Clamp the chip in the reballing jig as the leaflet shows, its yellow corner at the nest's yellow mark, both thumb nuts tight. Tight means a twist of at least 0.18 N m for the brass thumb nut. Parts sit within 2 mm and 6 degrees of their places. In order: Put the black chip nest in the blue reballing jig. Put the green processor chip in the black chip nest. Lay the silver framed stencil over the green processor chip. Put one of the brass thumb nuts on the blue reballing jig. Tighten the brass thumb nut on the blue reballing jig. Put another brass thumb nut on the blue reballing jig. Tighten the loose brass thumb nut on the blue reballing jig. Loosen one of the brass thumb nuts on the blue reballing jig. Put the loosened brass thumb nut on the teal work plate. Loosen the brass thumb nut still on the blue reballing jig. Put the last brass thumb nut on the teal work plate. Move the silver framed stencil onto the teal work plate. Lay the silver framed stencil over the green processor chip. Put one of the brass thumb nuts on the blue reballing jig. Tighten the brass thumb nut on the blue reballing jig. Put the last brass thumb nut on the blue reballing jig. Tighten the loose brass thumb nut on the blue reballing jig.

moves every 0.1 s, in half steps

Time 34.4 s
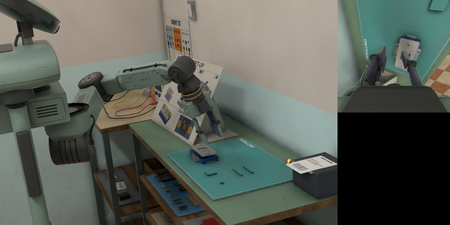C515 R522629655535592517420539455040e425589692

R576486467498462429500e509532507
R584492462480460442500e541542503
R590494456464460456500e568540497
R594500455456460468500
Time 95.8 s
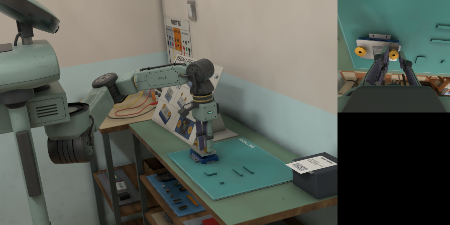C515 R517636648500600500528500404024e438591690

R500500500500622500500e499492498
R500500500500620500500e500500500
R500500500500620500500e497494499
R500500500500618500500e497492499
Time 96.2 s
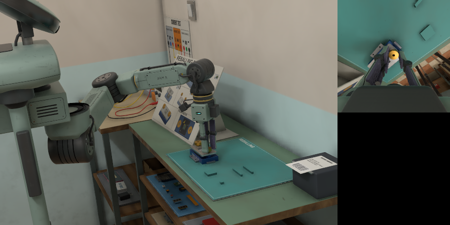C515 R517636648500600500453500412024e438590690

R500500500502622499500e501508502
R500500500502622499500e498500501
R500500500500620500500e500500500
R500500500500618500500e501508502
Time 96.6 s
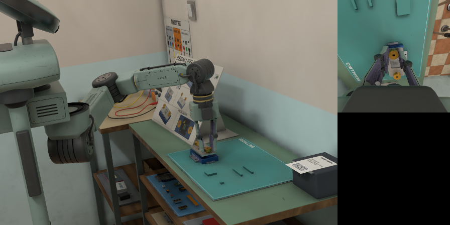C515 R516636648500600500400500493024e438590690

R500500500500620500500e497494499
R500500500500622500500e500500500
R500500500500620500500e501508502
R500500500500620500500e497494499
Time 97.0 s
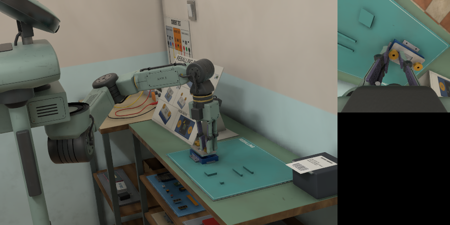C515 R517636648500600500433500574024e438591690

R500500500500618500500e500500500
R500500500500620500500e504518502
R500500500500612500510
R500500500500570500508
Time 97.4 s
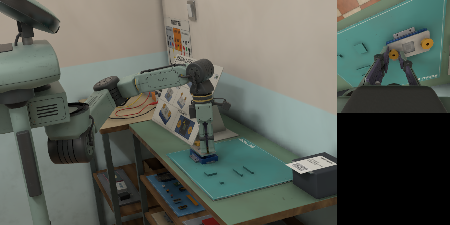C515 R517636648500600500509500600027e439594691

R500502500500526500500
hold
R500500500500492500500
R500500500500448500500e495482499
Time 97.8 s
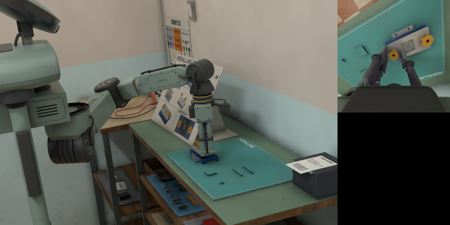C515 R517636648500600500508500600032e439595691

R500500500500404500500
R498500501500382500500e491468496
R498500501498382501500e490464494
R500498500500378500500
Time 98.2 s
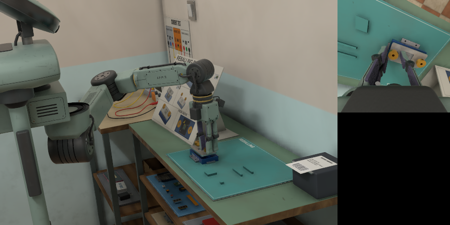C515 R516636648500600500430500571032e437589690

R501500497500380500500e491466493
R499500498500380500500e490462492
R500500500500380500500e489460490
R500498500499378498500
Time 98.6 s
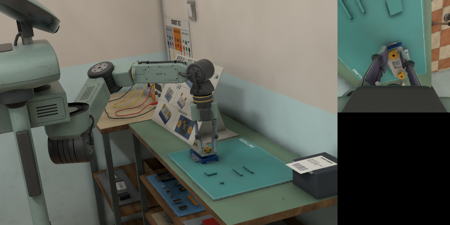C515 R516636648500600500401500489032e436581688

R500500500499380498500e495486496
R500500500500382500500
R502500499500382500500e504508502
R500500500500380500500
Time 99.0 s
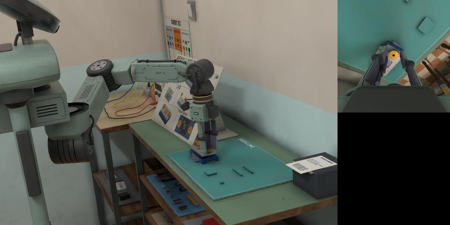C515 R517636648500600500445500416032e435579688

R500500500498378501500e500500500
R500500500500376500500e500498500
R502500499500380500500e501506502
R500500500500380500500e501506502
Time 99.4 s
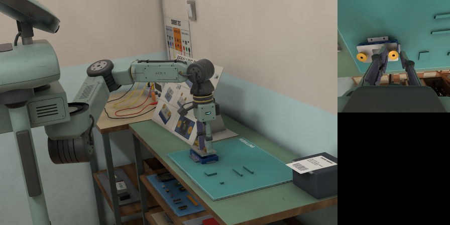C515 R517636648500600500532500405032e435579688

R500500500500380500500
R501500502500378500500e500498500
R501500502500378500500
R500500500500382500500e501506502
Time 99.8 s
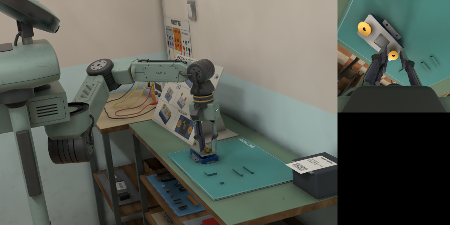C515 R517636648500600500594500466032e435578687

R500500500500378500500
R500500500499378498500e499508503
R498498501500388500500
R500500500500428500500
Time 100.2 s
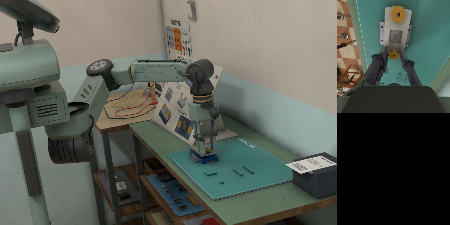C515 R516636648500600500588500547032e435578688

hold
R500500500500496500500
hold
hold
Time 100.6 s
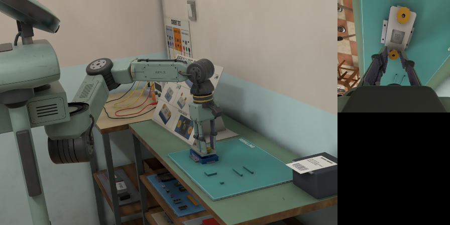C515 R517636648500600500586500551032e435577687

R500500500500502500488
hold
hold
hold
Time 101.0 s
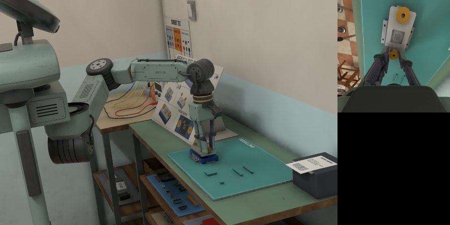C515 R517636648500600500586500550025e435578687

R500500500500508500500
R500500500500548500500
R500500500500594500500
R500500500500618500500e509540511
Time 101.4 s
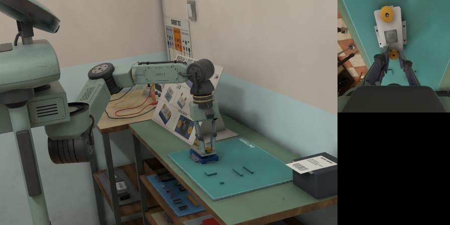C515 R517636648500600500600500507024e436582689

R500502500500620500500
R500502500500622500500e509534507
R500502500500620500500
R500502500500620500500e508530505
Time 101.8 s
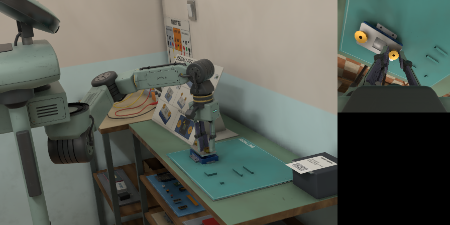C515 R517636648500600500567500426024e438589690

R500502500500622500500e500500500
R500502500500620500500e497494499
R500502500500618500500
R500502500500622500500e500500500
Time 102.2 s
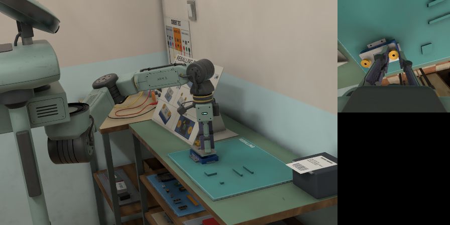C515 R517636648500600500497500400024e438592690

R500502500500622500500e497492499
R500502500502620499500e501508502
R500502500500622500500e500500500
R500502500500620500500e500500500
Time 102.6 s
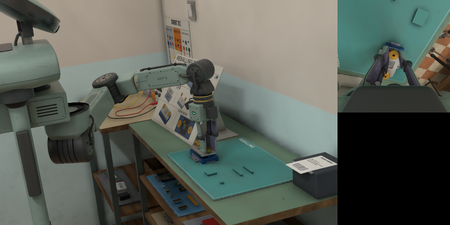C515 R517636648500600500413500450024e438591690

R500502500500620500500e498502501
R500502500500620500500e497494499
R500502500500620500500e498502501
R500502500500620500500e497502502
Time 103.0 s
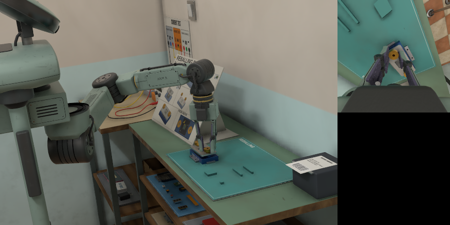C515 R516636648500600500407500536024e438591690

R500502500500620500500e496494500
R500502500500620500500
R500502500500622500500e498502501
R500502500500620500500e496494500
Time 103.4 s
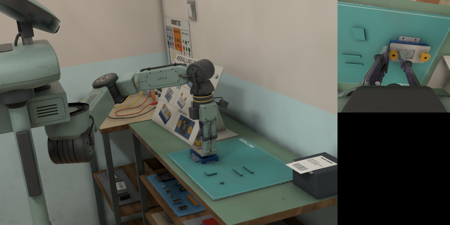C515 R516636648500600500469500595024e438591690

R500502500500612500510e497502502
R500502500500572500508
R500500500500528500500
hold
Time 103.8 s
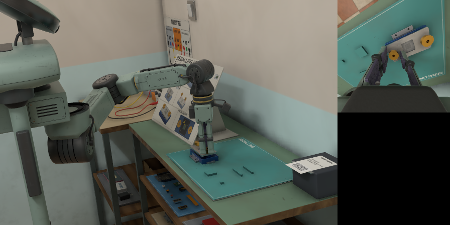C515 R516636648500600500512500599032e438592691

R500500500500492500500
R500500500500450500500
R500500500500406500500e493476497
R500500500500384500500e490466494
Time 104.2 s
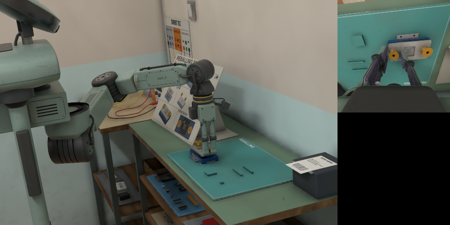C515 R516636648500600500466500594032e438590690

R500500500500378500500e489462493
R500498500500382500500
R500498500500380500500e490462492
R500500500499380498500e491460489
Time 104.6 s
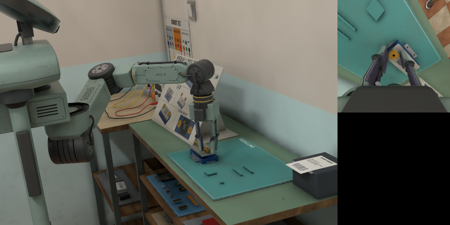C515 R517636648500600500409500542032e436582688

R500500500500380500500e492478495
R500500500500378500500e497494499
R500500500500378500500
R500500500500378500500e498502501
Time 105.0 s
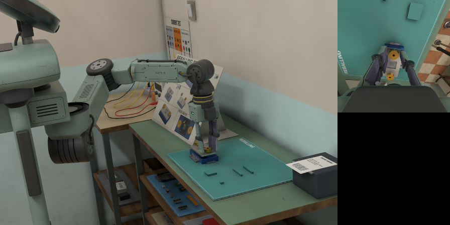C515 R516636648500600500416500446032e435578687

R500500500500380500500e501506502
R502500499500380500500e502510503
R500500500500380500500
R500500500500382500500e498502501
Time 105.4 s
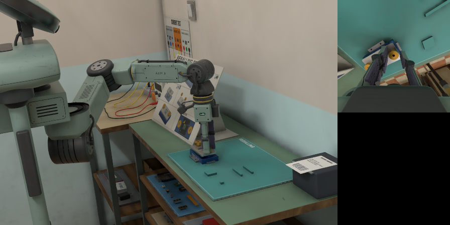C515 R517636648500600500479500402032e435579688

R500500500500380500500
R502500499499380498500e500502500
R500500500500380500500
R500500500500380500500e504508502
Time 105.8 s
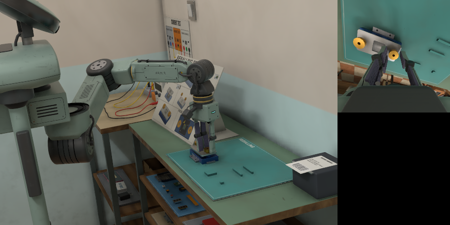C515 R517636648500600500571500430032e435578687

R500500500500380500500
R500502500500382500500e498500501
R498500501500382500500e498502501
R500500500499380498500
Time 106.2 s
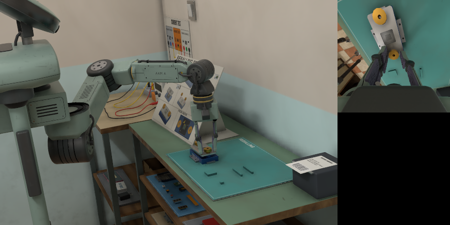C515 R517636648500600500600500500032e435579688

R501500502500386500500
R500500500500426500500
hold
hold
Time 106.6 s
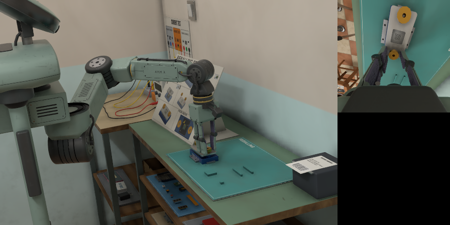C515 R517636648500600500586500552032e435575686

R500498500500500500500
hold
hold
R500500500500500500488
